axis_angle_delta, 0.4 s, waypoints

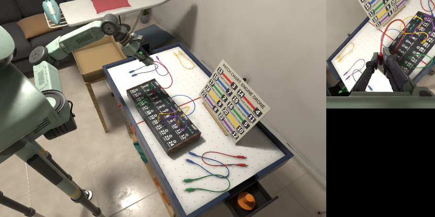R 725 -4 1015, 41 -48 -77, -89 -39 -24, 11. Base. Camera 151 -593 1660, 47 41 -78, 66 -75 0

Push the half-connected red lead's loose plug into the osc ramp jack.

position: -4.3 4.3 -6.6; rotation: -0.74 0.21 0.64 20.9; gripper: 0.8
